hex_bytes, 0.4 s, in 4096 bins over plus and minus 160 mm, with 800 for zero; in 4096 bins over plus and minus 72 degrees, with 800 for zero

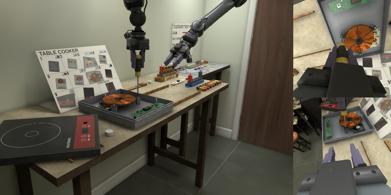R 130 204 1243, -56 54 -62, -74 0 67, 46. L -39 193 1100, 0 100 0, -89 0 -45, 31. Base. Camera 1195, 0 30 95, 100 -2 0

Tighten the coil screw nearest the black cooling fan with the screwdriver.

8008008008008008008257FF7F68008027F1C3DFFF800800800
